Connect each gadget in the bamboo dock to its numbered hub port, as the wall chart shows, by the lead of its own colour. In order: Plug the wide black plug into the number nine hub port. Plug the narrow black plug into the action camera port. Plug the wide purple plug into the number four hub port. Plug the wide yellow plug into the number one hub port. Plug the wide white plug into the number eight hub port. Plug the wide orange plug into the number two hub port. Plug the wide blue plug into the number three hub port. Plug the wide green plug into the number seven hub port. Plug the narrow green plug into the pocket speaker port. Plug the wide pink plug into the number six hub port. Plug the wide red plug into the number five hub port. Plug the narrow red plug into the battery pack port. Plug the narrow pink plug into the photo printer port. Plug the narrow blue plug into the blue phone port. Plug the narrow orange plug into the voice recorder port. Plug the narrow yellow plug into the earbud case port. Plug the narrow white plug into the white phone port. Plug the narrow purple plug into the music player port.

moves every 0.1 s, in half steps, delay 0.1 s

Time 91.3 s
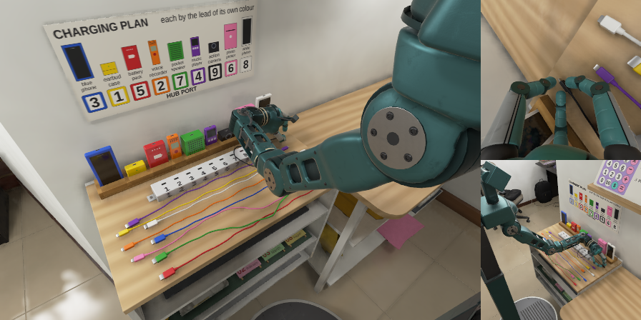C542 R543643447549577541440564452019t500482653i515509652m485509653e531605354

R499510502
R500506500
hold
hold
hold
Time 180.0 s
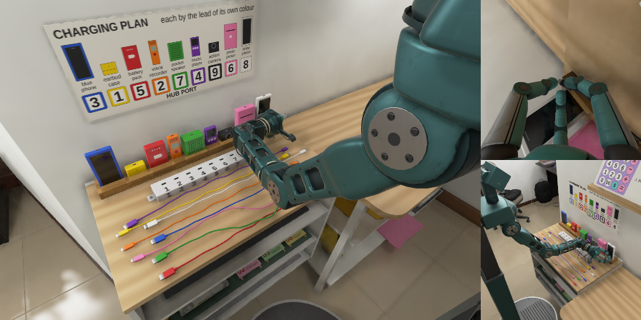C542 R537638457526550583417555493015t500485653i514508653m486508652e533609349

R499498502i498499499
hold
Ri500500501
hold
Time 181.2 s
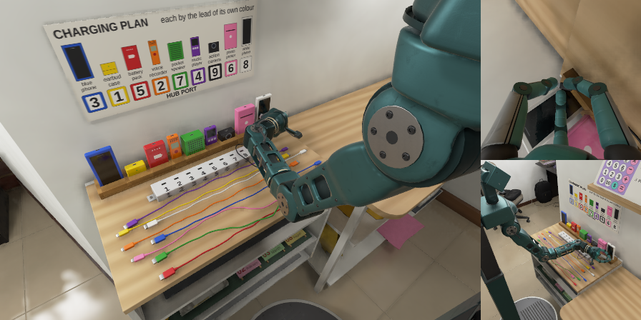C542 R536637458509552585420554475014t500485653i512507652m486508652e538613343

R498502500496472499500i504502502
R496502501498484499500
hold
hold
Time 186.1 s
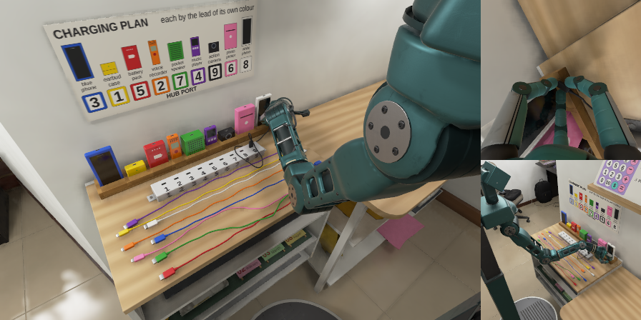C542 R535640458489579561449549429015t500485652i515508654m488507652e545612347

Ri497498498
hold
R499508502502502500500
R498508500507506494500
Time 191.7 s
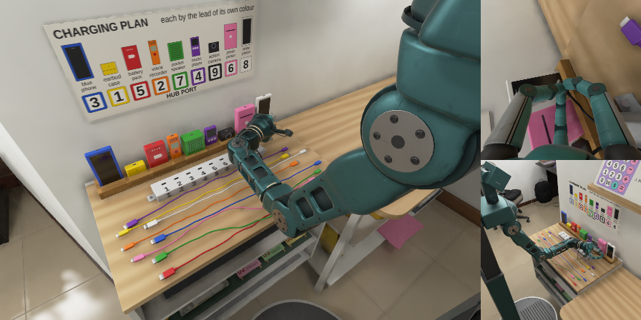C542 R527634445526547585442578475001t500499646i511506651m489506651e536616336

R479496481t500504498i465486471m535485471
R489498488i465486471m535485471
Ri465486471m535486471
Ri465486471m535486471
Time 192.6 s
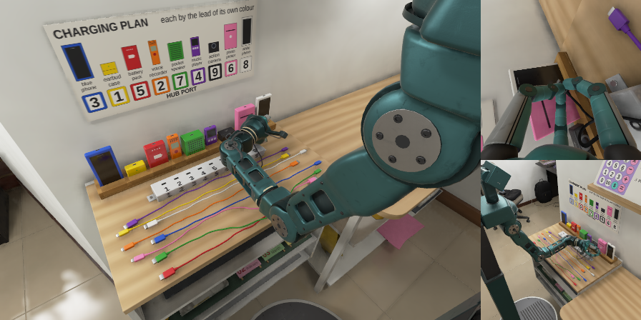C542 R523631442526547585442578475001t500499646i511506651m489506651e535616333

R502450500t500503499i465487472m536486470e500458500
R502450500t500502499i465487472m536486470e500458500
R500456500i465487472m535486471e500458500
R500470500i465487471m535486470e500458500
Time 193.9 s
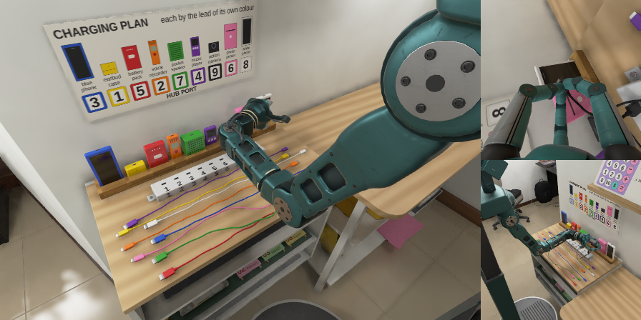C542 R523617441526547584440576475001t500498647i511506651m489506651e534602333

R478474477496514534500t500500501i464488472m536487470
R475476473494518541500i464488472m536487470
R470480473492520548500i464488472m536487470
R471484474493522551500i464488471m536487469
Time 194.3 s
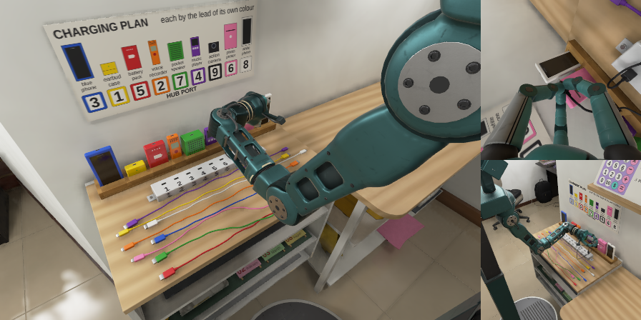C542 R518612436521555580421558481001t500498647i511506651m489506651e531601334

R472490478491522554500i464488471m536487469
R473496484491520554500t500499500i464488471m536487469
R474500488491520552500i464488471m537487469
R475504492491522552500t500499501i464488471m537487469
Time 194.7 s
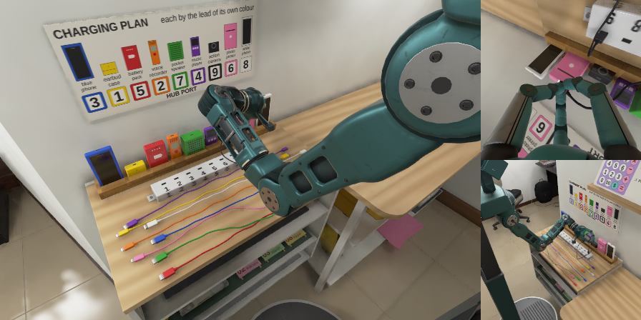C542 R511610431509566575403521492001t500498647i511506651m489506651e527598338

R478508495491522552500i464488471m537487469
R479512497493520553500i464489471m537487469
R479518499493520553500i464489471m537487469
R482522501489520552500t500499501i464489471m537487469
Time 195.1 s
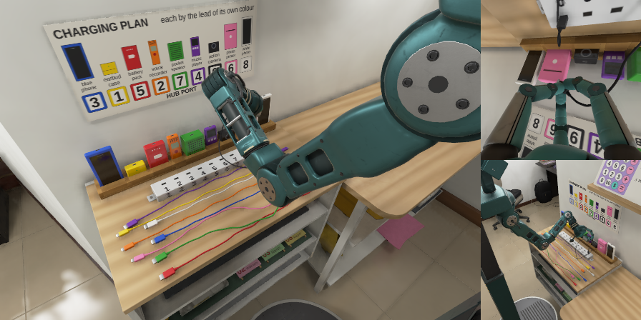C542 R505613429490570570403477510002t500497647i511506651m489506651e528596342

R484522500488520551500i464489471m537487469
R482522501486522551500i464489471m537487469
R480524501484522552500i464489471m537487469
R479522507481522548500i464489471m537487469
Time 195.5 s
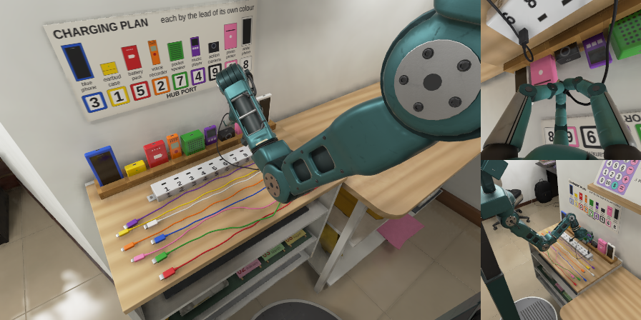C542 R501617429476570567419447526002t500497647i511506651m489506651e530596344

R480522511476522545500i464489471m537487469
R481520521473520538500t500499501i464489471m537487469
R481522530471518530500t500515489i469482475m531482475
R483520531474514519500
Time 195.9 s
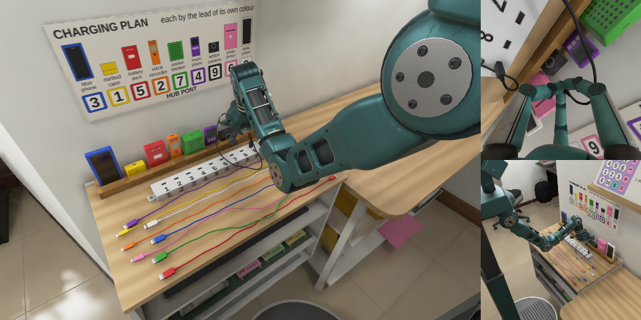C542 R496622432464571561447431548002t500497647i511506651m489506651e533594349

R487520528478510510500t500514490
R492514517483506504500
R498508507490504501500t500511493
R499502502
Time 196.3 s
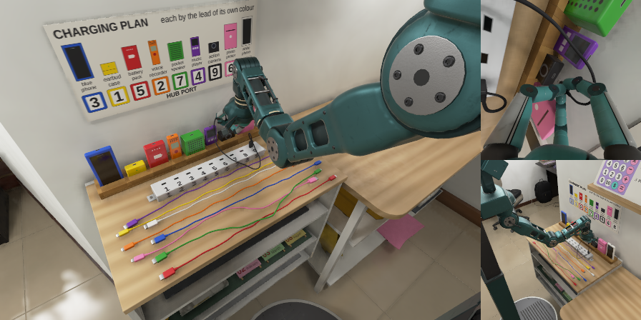C542 R493627438462577552458436564001t500501645i511506651m489506651e531586359

hold
R500500500
hold
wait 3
R500506500498500499500
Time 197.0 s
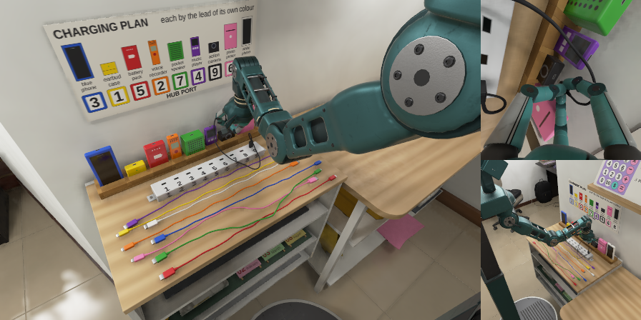C542 R493627438462577551458437565001t500501645i511506651m489506651e531585360

R500510500497500497500
R500510500
R500510500
R500510500
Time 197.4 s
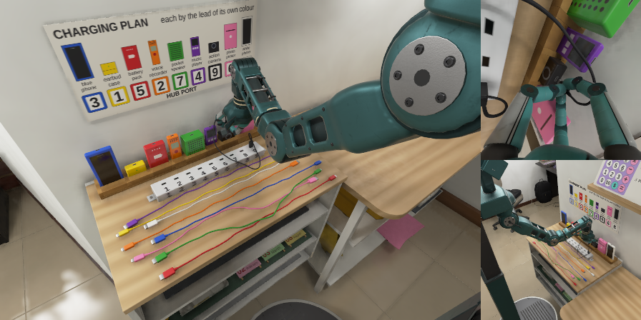C542 R493629438463579550457438566001t500501645i511506651m489506651e531585360

R500508502
R500506500
R500506500498500500500
R500508500
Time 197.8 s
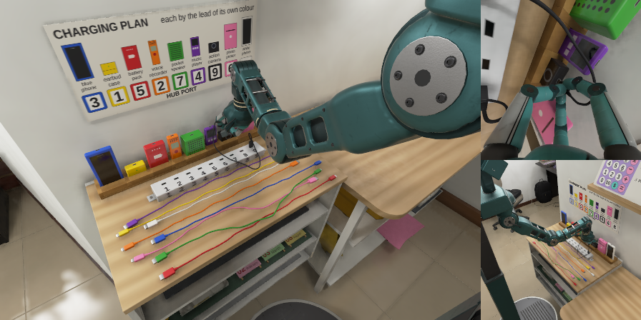C542 R493630438463579550457438566001t500501645i511506651m489506651e531585360

hold
R500506500
hold
hold
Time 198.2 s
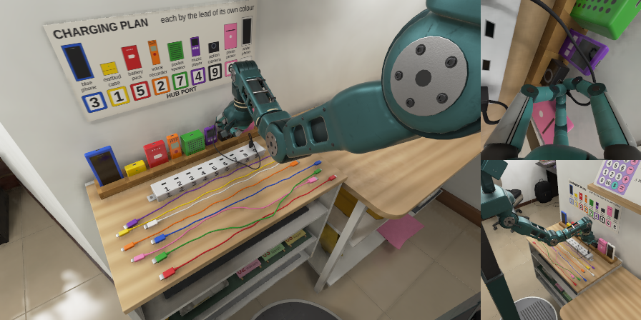C542 R493631438463579550458438566001t500501645i511506651m489506651e531585360

R500512502t500511491i467481472m533481472
R500516502t500512491m534481472
R500522500
R498526500t500511492
R498530500
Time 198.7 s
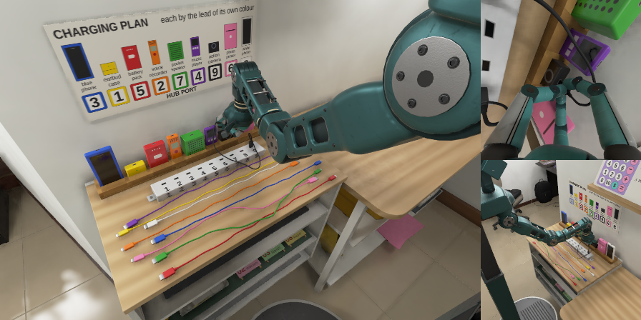C542 R493631438463578550458438566002t500503644i511506651m489506651e531585360

R498530500
hold
hold
R498514500
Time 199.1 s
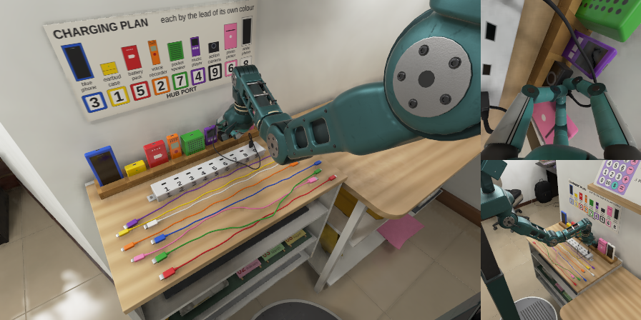C542 R493633438463578551458437566003t500504643i511506651m489506651e531585360

R498506500
R498502500
R498500500
hold
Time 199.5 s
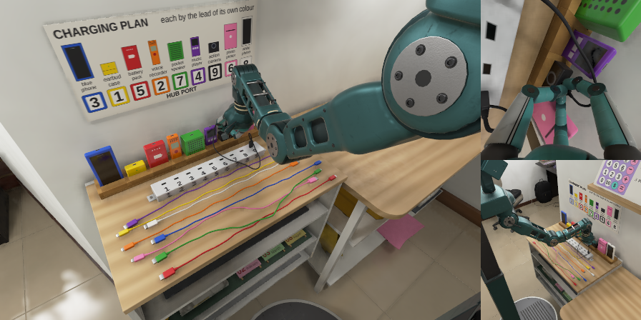C542 R493633438463579550458438566002t500503644i511506651m489506651e531585360

hold
Rt500507495i470483476m531482475
Rt500495502i483490489m517490489
Rt500480507i501501499m499501499
Rt500476508i508504501m492505501
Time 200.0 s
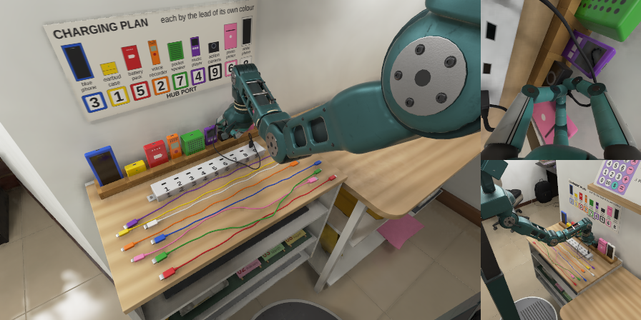C542 R493633438463579549458439567002t500503644i511506651m489506651e531585360

Rt500480507i508505501m491505501
Rt500484505i508505501m491505501
Rt500484506m492504501
Rt500483506m494503501
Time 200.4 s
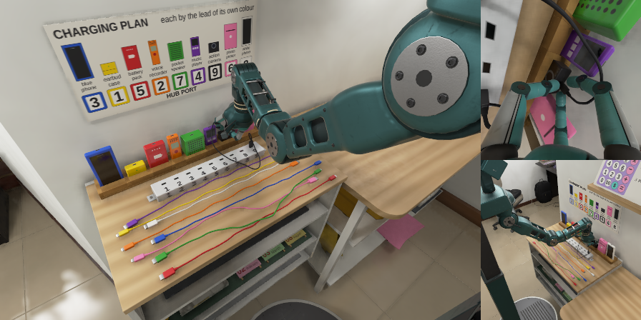C542 R493632438463578550458438566019t500488648i518511652m483510652e531585360

Rt500482507i502501501
Rt500480507
R505504497502500501500t500479508i500500501
R511492487507500504500t500478508m495503502
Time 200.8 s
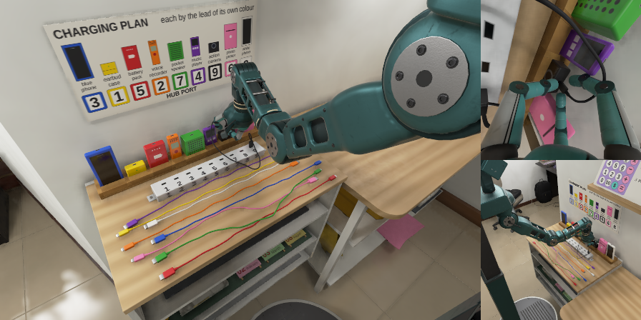C542 R493631438463578551458437566025t500485649i521512653m481511652e531586359

R520476474513500509500t500479507
R527450466519500516500t500501500i499499500m498501501
R527440462518506522500t500511497i498499499m500500501
R518442466514514531500t500513496m503498499
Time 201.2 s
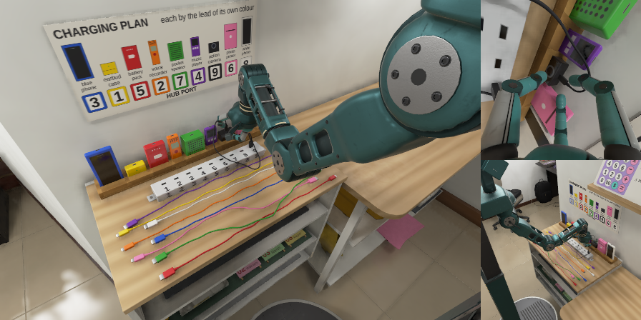C542 R497624432457569559464427559039t500468656i520512653m477513654e538595349

R502456467504524538500m504498499
R485476458490530542500
R470488446477532541500
R459492436469530539500
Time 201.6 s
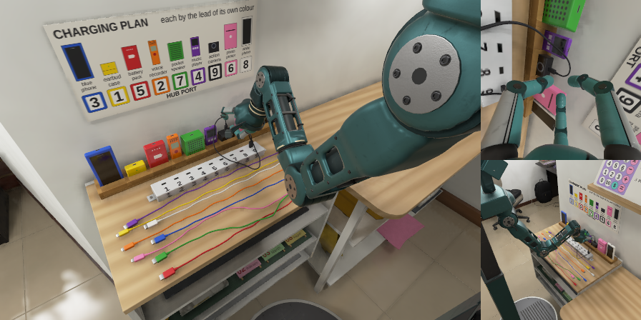C542 R496615424452557567498423563029t500478652i519511652m480512653e542601340

R451496430463528534500
R446498425458526531500
R442502420453524526500
R439506414449520519500
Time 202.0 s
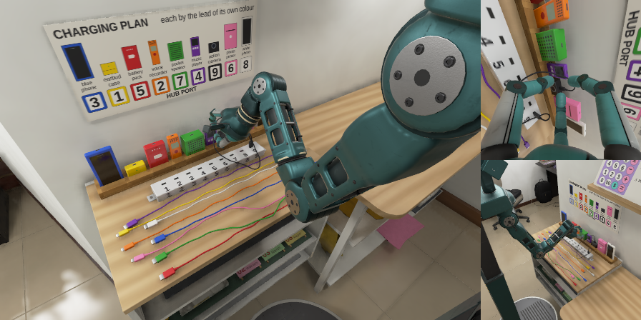C542 R487614410451561562527443578028t500478652i519511652m480511653e541602335

R438510411446516514500
R440512410443514512500
R438512413443512510500
R436512417442512509500
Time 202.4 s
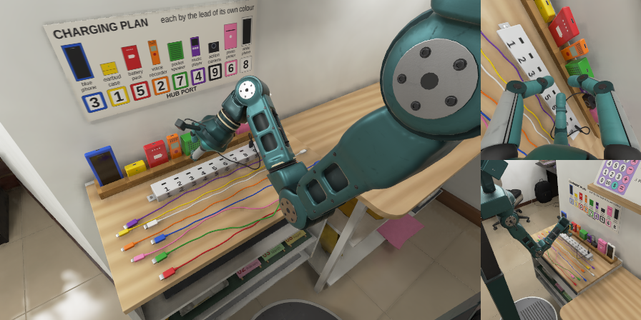C542 R473617390451576541544481588028t500478652i519511652m480511653e538603332

R435514424444514508500
R436518428442514509500
R440522435442512507500
R442526443442512507500
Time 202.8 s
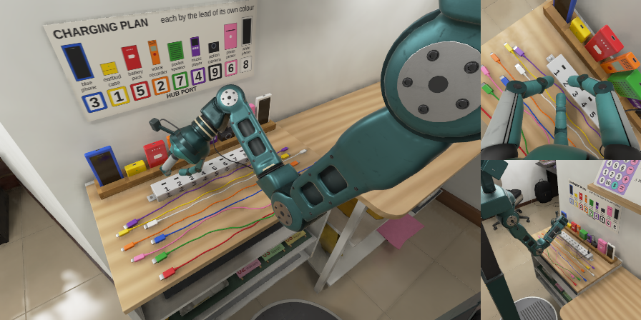C542 R459620372448585511552521583028t500478652i519511652m480511653e534602331

R446532450444514506500
R452538457446514506500
R460540465452514504500
R469540477460514504500
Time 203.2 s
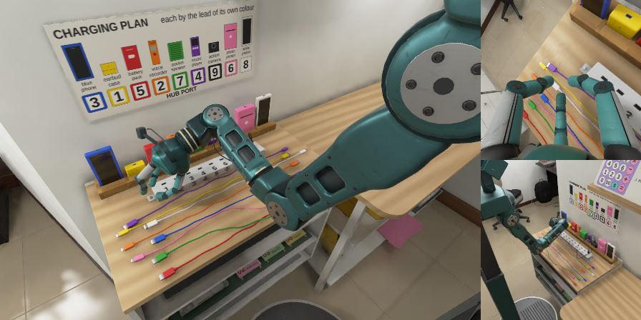C542 R447627359445581480558555560028t500478652i519511652m480511653e531602331

R480534487468512504500
R488526493478508502500
R493516496486506502500
hold
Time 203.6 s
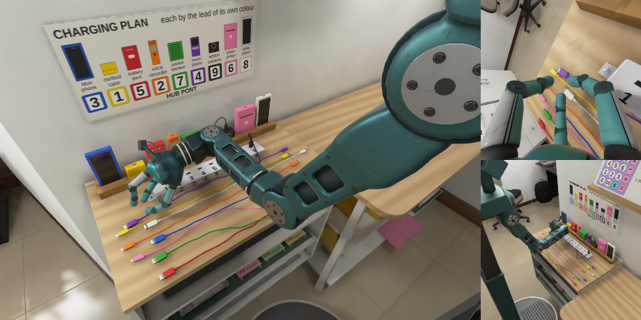C542 R441634355441572464561569538028t500478652i519511652m480511653e530601332

hold
hold
hold
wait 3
R496506499500496500500
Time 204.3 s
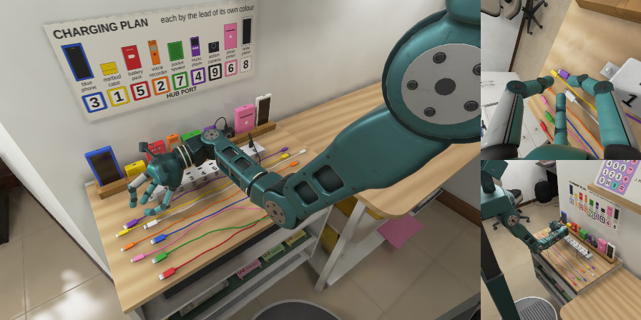C542 R441635354440572464561570537028t500478652i519511652m480511653e530601332

R489512499500490500500
R484516500500488500500
R484518500500486500500
R485520500502484500500
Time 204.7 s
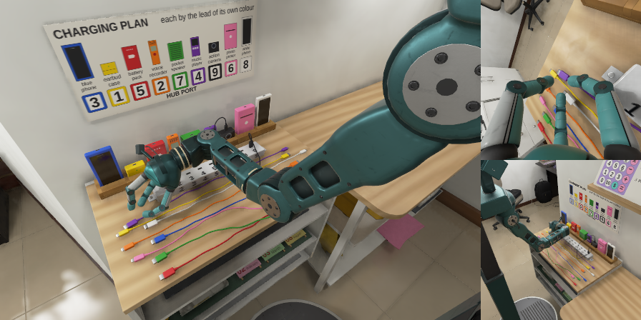C542 R439637354443572460559570541028t500478652i519511652m480511653e525598337

R485518500502484500500
R487518499500486500500
R491518498500490500500
R494518500
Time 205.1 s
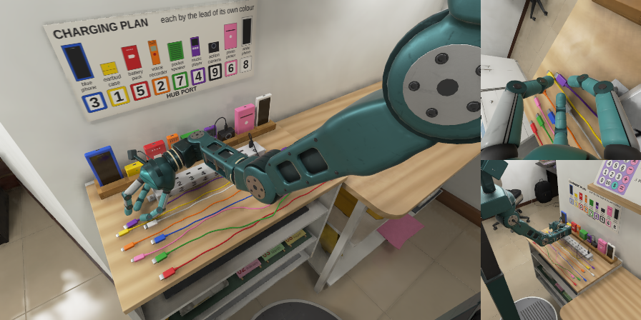C542 R436641354447572455554570547028t500478652i519511652m480511653e519593342

R498516499
R499510496
R500506492
R499506490
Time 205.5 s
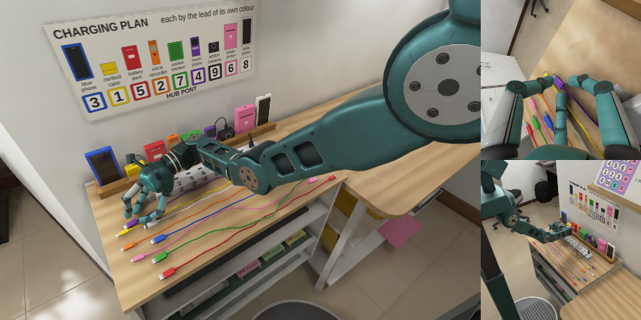C542 R436644353448572454553570548027t500478652i519511652m482511652e517590344

R497506488
R495506487
R492506485
R493506487500500500500m496502501
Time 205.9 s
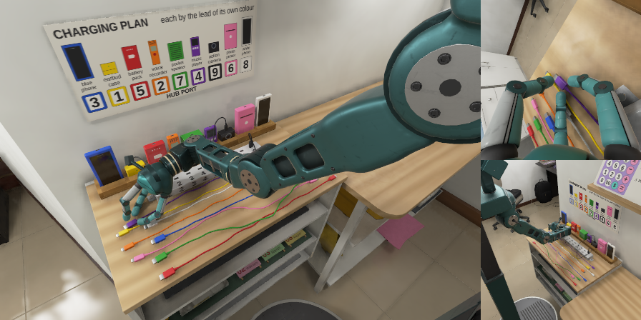C542 R435644352448572454553569549026t500478652i519511652m484509652e517591343

R493506489m495503502
R494506493
Rm495503502
Rm494503502
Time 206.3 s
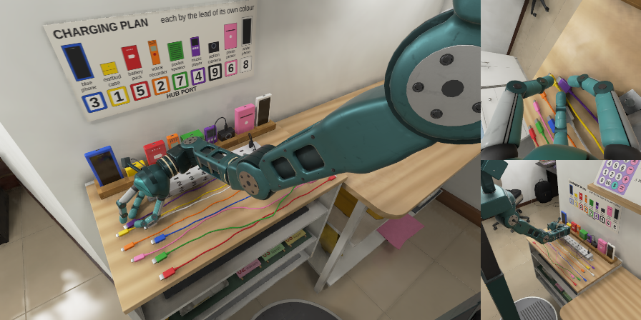C542 R434644350449572453553569549026t500478652i519511652m483510652e516591342

hold
hold
Rt500504500i497498500m500500501
R501508498t500505500i496498500m502499501
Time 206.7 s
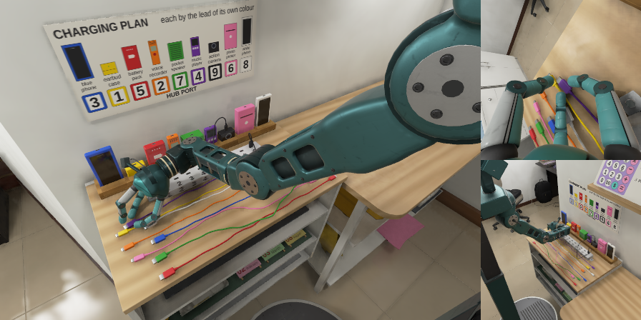C542 R433644350449572453553569549026t500478652i519511652m483510652e516591342

Rt500505500i496498500m503498501
Rt500505500i496498500m503498500
Rt500502499i498499499m501499499
Rt500505498i493496497m505497497
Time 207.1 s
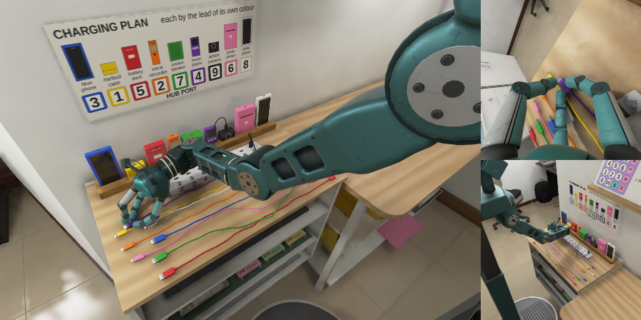C542 R434644349449572453553569549016t500484652i515509653m487508652e516591342

Rt500506497i491495495m508495496
Ri491495496
Rm507496497
hold
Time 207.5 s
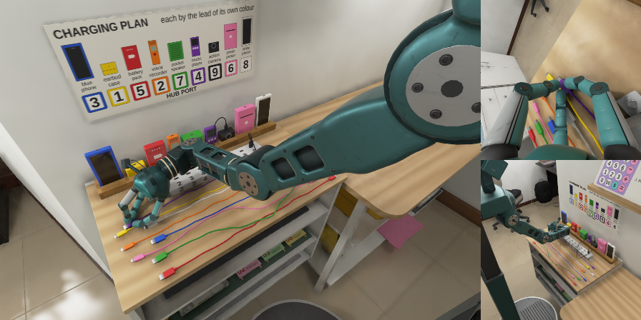C542 R433645350448572454553569549009t500490649i513508652m488507651e516591342

hold
R500508500
R500512500
hold
R500512500
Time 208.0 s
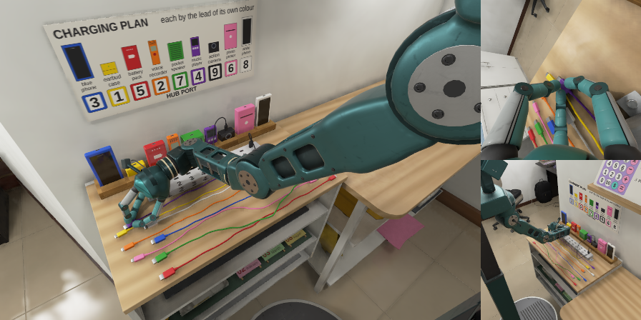C542 R433645350448572453553570548009t500491649i513508652m488507651e516591342

hold
hold
R500510500t500499501i493496497m505497498
R502506500t500495502i498499499m501499500
Rt500491503i502501501m496502501
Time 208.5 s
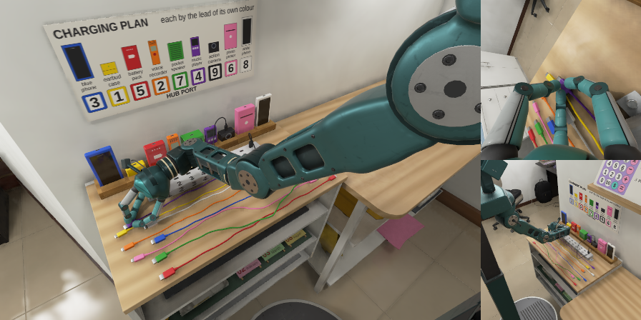C542 R433645350448572453553570548009t500490650i513508652m488507651e516591342

R502504500t500491502i503502500m495503501
Ri503502500m494503501
Rm494504502
Ri502501500m493504502
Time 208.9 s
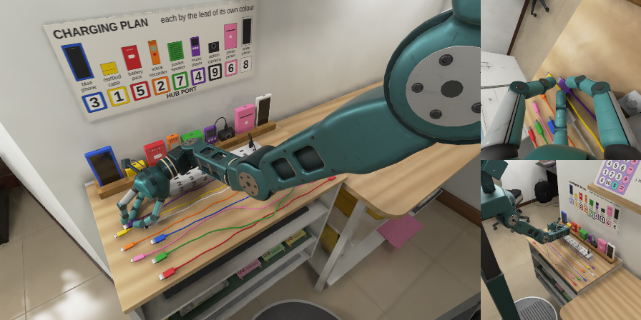C542 R433645350448572454553569549019t500481652i516509652m487507651e516591342

Ri501501501m492504503
Ri500500501m492505503
Rm491505503
Rm491505503
R502502500m491505503
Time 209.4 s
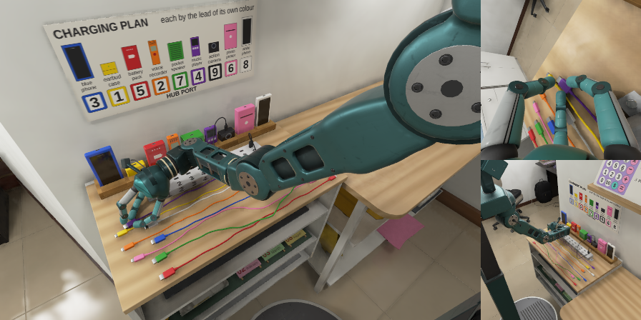C542 R433644350448572454553570549021t500480652i517510653m485508651e516591342

R502498500m491505503
R500498502m491505503
R499500504
R496504507
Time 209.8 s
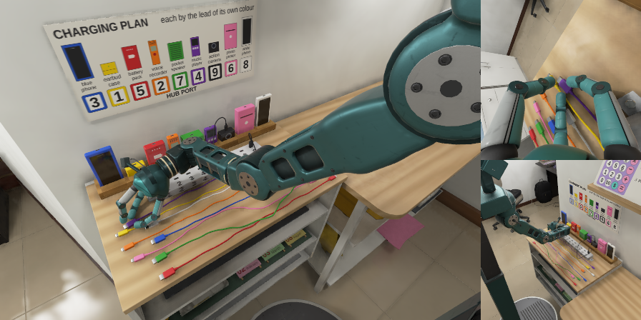C542 R433644350448572454553569549024t500480652i517510653m481511653e516591342

R496506507m495503502
R496508507m497502502
Rm498501502
R498510507m499500501
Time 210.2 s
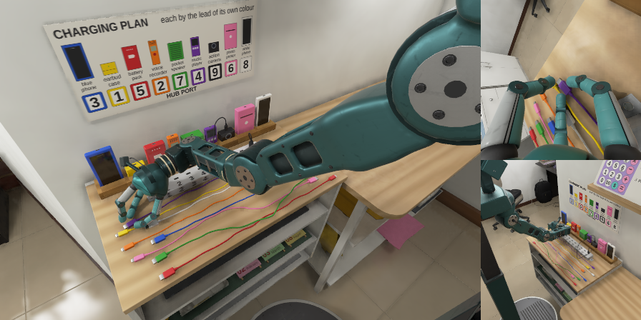C542 R432644351448572453553570548027t500480652i517510653m478513654e514589344

Rm501500501
Rm501499500
Rm502499500
R497508505m503498500
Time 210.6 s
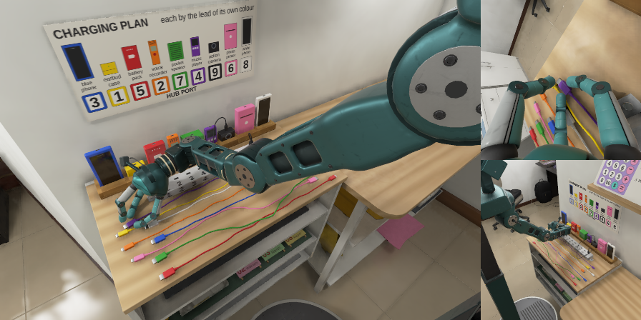C542 R433644351449572453553570548026t500480652i517510653m479512654e514589344

R498502500505502497500m503498500
R501494496509506494500
R502492491512512489500m502499499
R501496489514518484500
